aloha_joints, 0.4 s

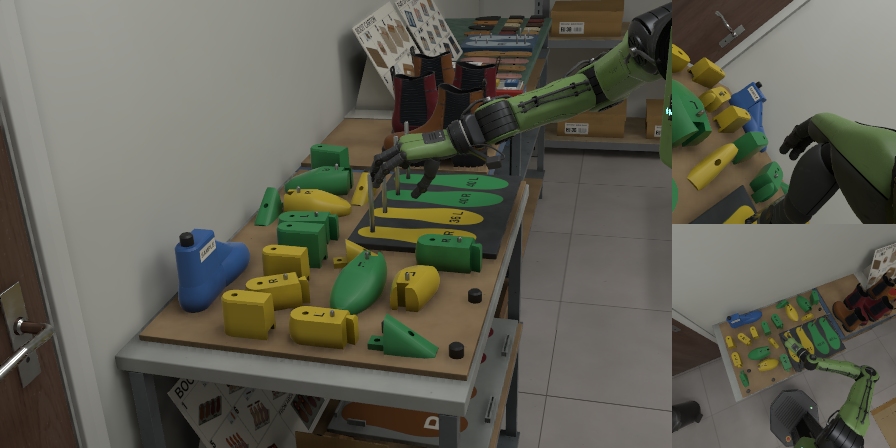R joints -18 62 127 -48 46, 486 -371 145, 47 -29 -83, 88 12 46, 70, tips 15 4 125, 24 89 126, 6 90 125, -10 40 66. Torso joints 742. Base. Camera 727 1118 746, -7 -91 -41, -99 11 -7
[-0.320, 1.090, 2.219, -0.834, 0.806, 0.73, 0.015, 0.004, 0.125, 0.024, 0.089, 0.126, 0.006, 0.090, 0.125, -0.010, 0.040, 0.066, 0.742, 0.000, 0.000, 0.000]

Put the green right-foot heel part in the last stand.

[-0.494, 1.378, 2.210, -0.597, 0.897, 0.73, 0.015, 0.004, 0.124, 0.024, 0.089, 0.126, 0.006, 0.090, 0.125, -0.010, 0.041, 0.066, 0.742, 0.000, 0.000, 0.000]
